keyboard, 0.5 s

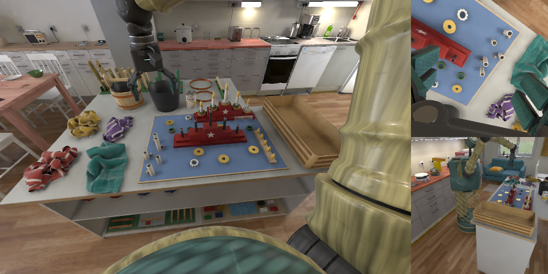R -172 239 474, 0 100 0, -94 0 -35, 110. Base. Head -20 43. Camera 592, 0 68 73, 100 0 0

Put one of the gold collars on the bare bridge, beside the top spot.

> d58 f37 s3 q16 x39
